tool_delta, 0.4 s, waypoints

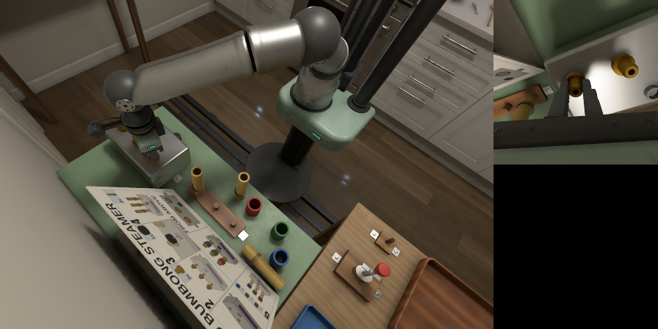R -187 591 350, 0 100 0, -51 0 86, 18. Camera 713, 10 87 49, 99 -11 0

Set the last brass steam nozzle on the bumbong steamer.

R500499501500500506515
